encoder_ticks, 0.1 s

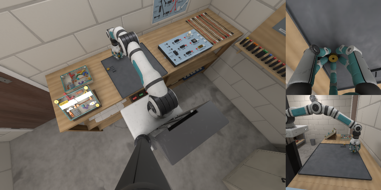R joints 1 72 48 0 60 -109, 778 -11 20, -1 0 -100, -31 95 0, 34, tips 0 -25 146, 24 -8 147, 15 21 146, -15 20 147, -24 -8 147. Torso joints 765. Base. Camera -8 158 825, 31 -19 -93, -51 -86 0
2059,2866,2598,2049,2729,805,34,0,-25,146,24,-8,147,15,21,146,-15,20,147,-24,-8,147,765,0,0,2048

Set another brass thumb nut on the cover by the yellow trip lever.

2059,2869,2594,2049,2730,805,34,0,-25,146,24,-8,147,15,20,147,-15,20,147,-24,-8,147,765,0,0,2048
